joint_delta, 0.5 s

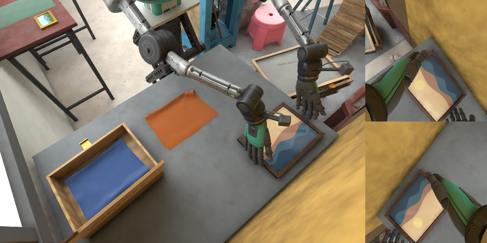R joints 58 1 -29 41 26 -65 104, 696 -58 893, 28 73 -63, 31 -68 -66, 29, tips 56 104 74, 26 143 97, 4 153 102, -18 145 98, -40 123 85. L joints 66 12 -61 43 55 -57 113, 699 70 895, 29 -74 -60, -31 -67 67, 29, tips 56 -104 74, 27 -143 97, 5 -153 102, -18 -145 97, -40 -123 85. Torso joints 323. Base. Camera 757 -447 1537, -42 25 -87, 61 79 -6

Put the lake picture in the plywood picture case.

R511467503471501514505501t500500500i500501499m500500500r500500500l500500500 L501465510479502511499501t500500500i500500501m500500500r500499499l500500500 B500500500
